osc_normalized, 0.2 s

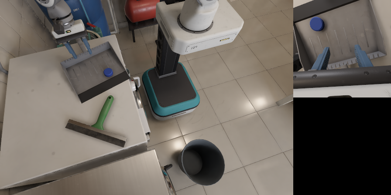R 79 -531 945, 28 4 -96, 4 -100 -3, 55. Camera 577 -385 1436, -40 10 -91, 29 96 -2

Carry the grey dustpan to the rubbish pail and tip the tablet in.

[-0.269, -0.011, -0.013, -0.007, -0.052, 0.165, 0.00]
